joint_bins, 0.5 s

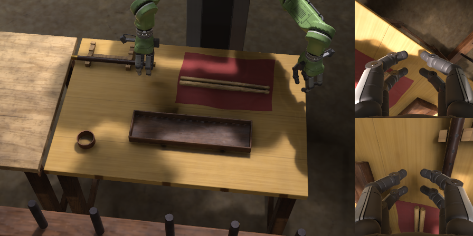R joints 9 -33 39 94 152 100 -40, 413 -238 62, 28 1 -96, -96 -1 -28, 23, tips 18 -20 146, 18 20 146, -18 20 146, -18 -20 146. L joints 23 -18 53 65 136 126 -34, 432 349 89, 0 0 -100, 83 56 0, 22, tips 18 19 147, 18 -19 146, -18 -19 147, -18 19 147. Torso joints 748. Base. Camera 1654 53 1589, -56 -8 -83, -13 99 -1

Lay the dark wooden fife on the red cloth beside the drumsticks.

191 151 154 79 85 195 28 48 128 128 128 128 128 128 128 128 128 128 128 128 129 127 129 129 128 128 127 45 128 128 128 128 128 128 128 128 128 128 128 128 128 128 128 128
